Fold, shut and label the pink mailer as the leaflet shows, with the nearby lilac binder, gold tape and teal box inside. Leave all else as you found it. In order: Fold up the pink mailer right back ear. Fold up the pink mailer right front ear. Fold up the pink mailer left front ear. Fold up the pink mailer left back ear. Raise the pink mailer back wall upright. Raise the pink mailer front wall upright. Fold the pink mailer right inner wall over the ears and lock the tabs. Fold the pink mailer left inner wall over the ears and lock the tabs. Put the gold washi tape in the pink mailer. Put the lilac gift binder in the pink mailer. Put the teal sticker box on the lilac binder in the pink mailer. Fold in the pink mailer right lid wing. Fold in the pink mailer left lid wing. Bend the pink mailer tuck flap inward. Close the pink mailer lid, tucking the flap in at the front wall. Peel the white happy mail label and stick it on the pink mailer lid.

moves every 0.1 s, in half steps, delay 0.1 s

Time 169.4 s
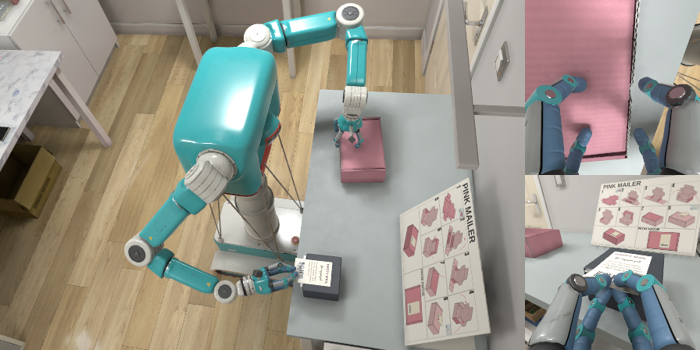C557 R484819363596505528516572433004t500490623i511500623m500507624r491500624e370797381 L536815486493600500426495433079t500547623i546500623m500454623r453500623e542748556

Rt500501500i498500500m500497499
Rt500505497i494500496m500491495r508500495
Rt500509496i489500493m500486492r513500492
Ri489500493m500486492
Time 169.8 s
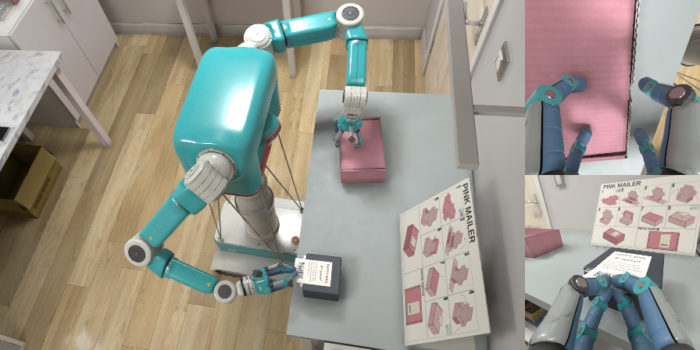C557 R484819363596505528516572433002t500491623i508500623m500507624r493500624e370797381 L536815486493600500426495433079t500547623i546500623m500454623r453500623e542748556

R500498500
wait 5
R501498499 Lm500498502
hold
Rt500507496m500486492r513500492
hold
Rt500508495i488501493m500484490r515500491
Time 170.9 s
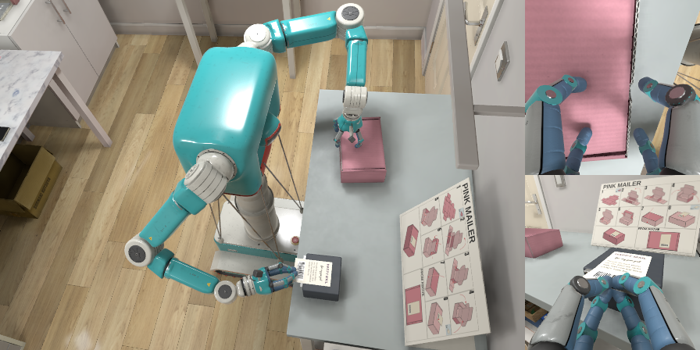C557 R484819363596505528516572433000t500492622i508500622m500506623r493500623e370797381 L536815486493600501426495433079t500547623i546500623m500454624r453500623e542747556

R500480500t500509494i487501492m500482489r516500489 Lm500497501
R500454500501500504500i487501492
R504434504i486500491 Lm500497500
R511424511499498499500t500506496i489500493m500486491r513500492
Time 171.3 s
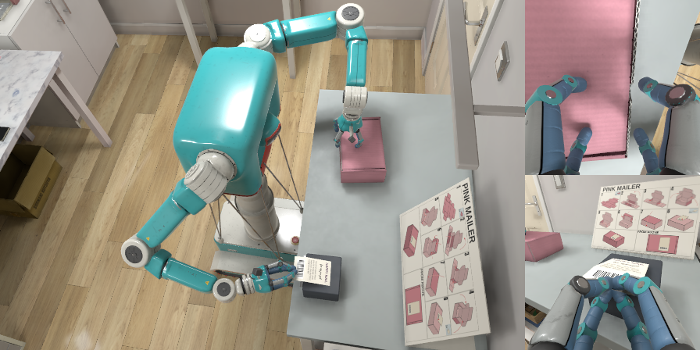C557 R484813363596507528514573433000t500493622i507500622m500506623r494500623e369795379 L536815486493600501426495433079t500547623i546500623m500454624r453500623e542747556

R532440527499498496500t500505497i491500494m500487492r511500493
R558468544
R576488557
R582498563500498500500
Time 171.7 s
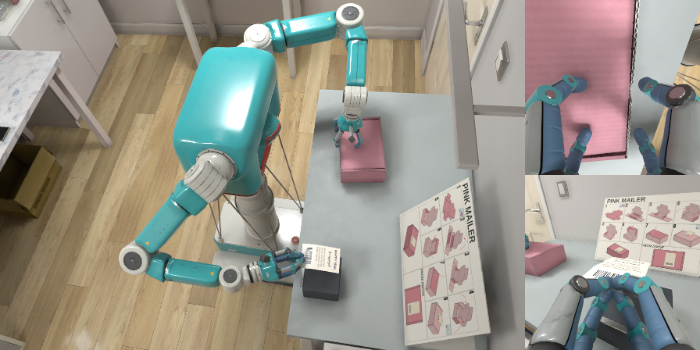C557 R493803370596505529516572433000t500493622i507500622m500506623r493500623e370790371 L536815486493600500426495433080t500547623i546500623m500453623r453500623e542748556

R582500563501498501500t500506497i489500494m500486492r513500493 L499500501
R583500561501498501500t500507496i487500492m500484490r515500491 L499492501500500503500
R579500565501498501500t500508495i486500491m500483489r516500490 L500484503
R572500570m500482489e616496427 L501476501m500501500
